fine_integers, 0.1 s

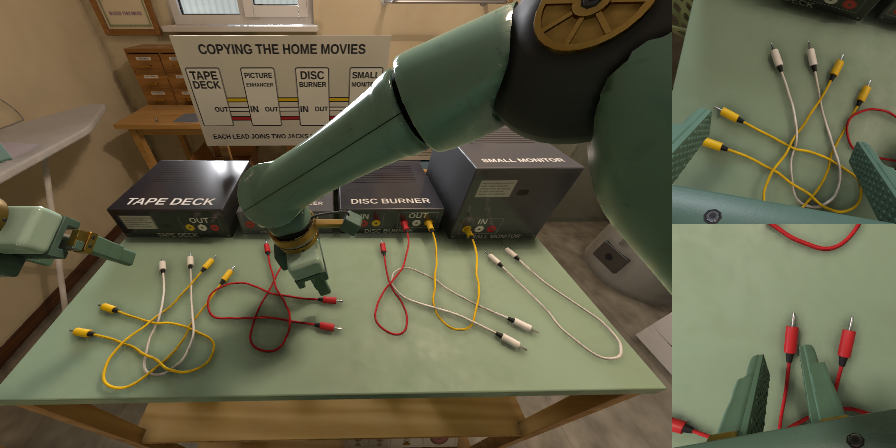R 461 26 64, 5 -25 -97, -98 -21 0, 26. L 425 367 170, 43 -1 -90, -1 -100 1, 110. Base. Head 0 41. Camera 178 1 452, 75 0 -66, 0 -100 0
46122,2603,6416,23072,-18594,3012,2562,42525,36664,17044,30553,-80,6968,11000,0,0,0,-3,7218

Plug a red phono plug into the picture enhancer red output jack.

46049,2800,6173,22883,-18988,2877,2563,42592,36603,17064,30553,-88,6968,11000,25,-4,4,-11,7215
